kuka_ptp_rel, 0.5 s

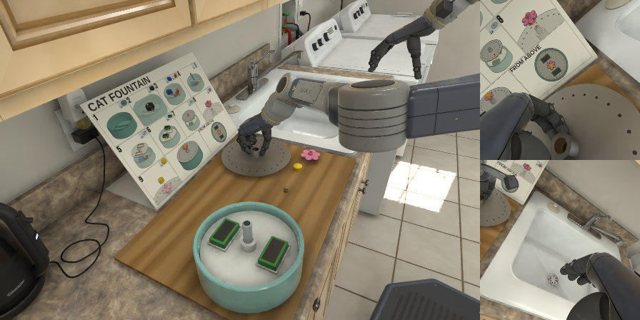R joints 28 109 -76 119 -105 94 -89, 404 -49 1145, 0 0 -100, 100 0 0, 96, tips 15 -12 123, 21 106 124, 4 106 125, -13 107 122, -28 104 102. L joints 37 85 -104 69 58 -52 59, 659 239 952, 0 0 -100, -98 -19 0, 24, tips 15 -28 124, 24 -67 125, 6 -67 125, -10 -42 57, -22 -42 52. Torso joints 637. Base. Camera 198 817 1441, 55 -60 -58, -77 -64 -6

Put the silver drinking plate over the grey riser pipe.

R: PTP_REL {A1 -0.06, A2 0.04, A3 0.02, A4 0.04, A5 0.03, A6 0.06, A7 0.09}
L: PTP_REL {A1 4.54, A2 3.13, A3 2.46, A4 4.93, A5 2.48, A6 -2.68, A7 -2.25}
L: GRIP(9.0)
L: SET_thumb({thumb_x 0.2, thumb_y -1.8, thumb_z -0.5})
L: SET_middle({middle_x 0.3, middle_y 0.3, middle_z 1.0})
L: SET_ring({ring_x -0.9, ring_y -0.9, ring_z -0.9})
